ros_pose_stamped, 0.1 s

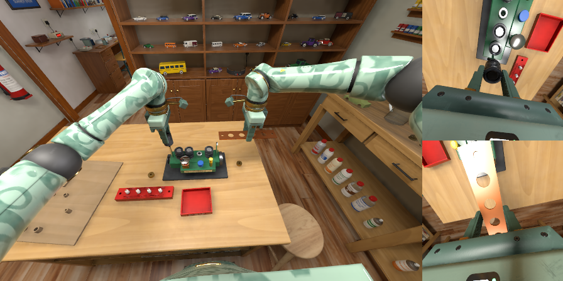R 527 -177 208, -1 0 -100, 100 -3 -1, 45. L 534 143 205, 0 0 -100, -100 2 0, 37. Base. Camera 129 -5 591, 69 -5 -72, -7 -100 0
right_pose: {position: {x: 0.5268, y: -0.1766, z: 0.2083}, orientation: {x: -0.717, y: -0.697, z: 0.002, w: 0.003}}
right_gripper: {position: 0.0450}
left_pose: {position: {x: 0.5344, y: 0.1432, z: 0.2052}, orientation: {x: -0.698, y: 0.716, z: 0.002, w: 0.002}}
left_gripper: {position: 0.0369}
base: {forward: 0.0000, left: 0.0000, turn_left: 0.000}

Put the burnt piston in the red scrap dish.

right_pose: {position: {x: 0.5266, y: -0.1767, z: 0.2085}, orientation: {x: -0.717, y: -0.697, z: 0.001, w: 0.002}}
right_gripper: {position: 0.0350}
left_pose: {position: {x: 0.5339, y: 0.1432, z: 0.1947}, orientation: {x: -0.699, y: 0.716, z: 0.001, w: 0.003}}
left_gripper: {position: 0.0000}
base: {forward: 0.0001, left: 0.0000, turn_left: 0.000}
